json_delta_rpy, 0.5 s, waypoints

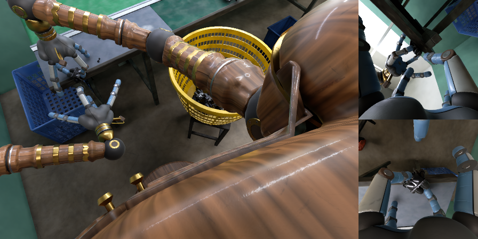R 757 74 774, -5 6 -100, 72 70 1, 53, tips 0 -36 178, 116 0 177, 0 37 179, -116 0 177. L 634 80 759, 100 0 0, 0 0 -100, 45, tips 0 33 179, 146 0 157, 0 -32 179, -146 0 157. Camera 86 -32 1380, 34 -23 -91, -56 -83 0

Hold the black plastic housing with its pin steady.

{"right": {"position": {"x": -0.1, "y": -0.1, "z": -1.4}, "rotation": {"roll": -0.1, "pitch": 0.1, "yaw": 0.0}, "grip": 0.20, "thumb": {"thumb_x": 0.0, "thumb_y": 6.8, "thumb_z": -2.4}, "index": {"index_x": 0.6, "index_y": 0.0, "index_z": -0.2}, "middle": {"middle_x": 0.0, "middle_y": -12.8, "middle_z": -5.0}, "ring": {"ring_x": -0.1, "ring_y": 0.0, "ring_z": -0.1}}, "left": {"position": {"x": 43.8, "y": -3.8, "z": 2.3}, "index": {"index_x": -0.5, "index_y": 0.0, "index_z": 0.6}, "middle": {"middle_x": 0.0, "middle_y": -0.2, "middle_z": -0.2}, "ring": {"ring_x": 0.4, "ring_y": 0.0, "ring_z": 0.6}}}
